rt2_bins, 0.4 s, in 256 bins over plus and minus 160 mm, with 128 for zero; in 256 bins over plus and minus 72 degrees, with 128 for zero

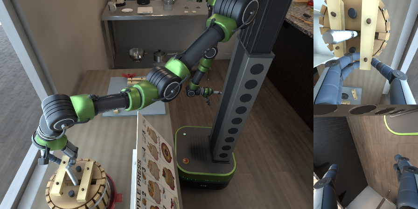R -73 -235 588, -75 -13 -64, 65 -7 -75, 126, tips 0 -75 146, 12 74 147, -12 74 147. L 648 652 1019, -5 -2 -100, 99 11 -5, 20, tips 0 18 145, 12 -19 146, -12 -18 147. Base. Camera 310 998 1604, 6 -74 -67, -100 -7 0

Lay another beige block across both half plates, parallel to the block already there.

0 128 128 128 128 128 128 0 128 128 128 128 128 128 128 128 128 127 133 123 128 128 128 245 128 128 128 128 128 128 128 128 128 128 128 128
